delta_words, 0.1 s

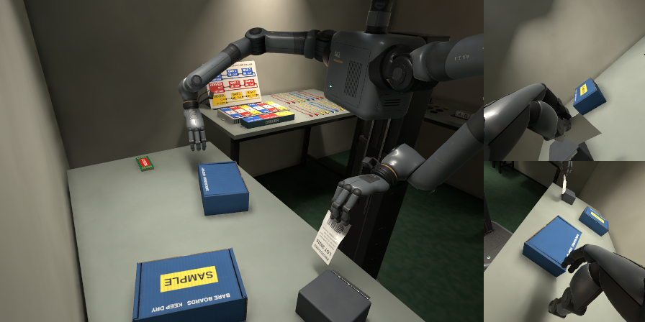R -158 494 1111, 3 99 16, 22 15 -96, 66, tips 17 5 124, 27 88 125, 6 88 124, -16 88 121. L 253 456 592, -41 88 -26, 79 48 38, 0, tips 16 -41 123, 24 -51 125, 6 -54 124, -13 -47 120. Base. Camera 644, 1 46 89, 100 -3 0

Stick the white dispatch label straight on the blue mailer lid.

R right 0t500500500i500500500m500500500r500500500 L left 47 up 6 away 26 tipaway 1 cw 6 tipright 3 open 1t504485495i499512495m500506497r500501499 B500500500
